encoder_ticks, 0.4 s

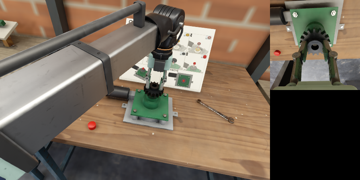R joints -2 95 134 134 0 -95 -29, 774 31 149, 0 0 -100, 52 -86 0, 36. Torso joints 682. Base. Camera 384 -172 512, 59 44 -68, 64 -76 6
2020,3130,134,134,2048,966,1723,36,682,0,0,2048

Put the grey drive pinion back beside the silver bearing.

2020,3111,133,133,2048,985,1723,0,682,0,0,2048
